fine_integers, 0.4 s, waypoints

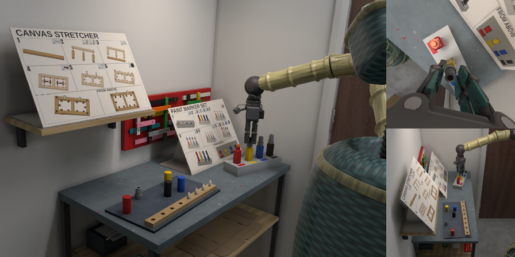R 769 -488 947, -1 -1 -100, 65 -76 0, 30. Base. Camera -167 715 1368, 71 -65 -25, -66 -75 5
76863,-48773,94738,29454,10812,-169,2955,0,0,0

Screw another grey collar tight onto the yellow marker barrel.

76862,-48768,94638,22183,22322,-169,2956,10,1,-3
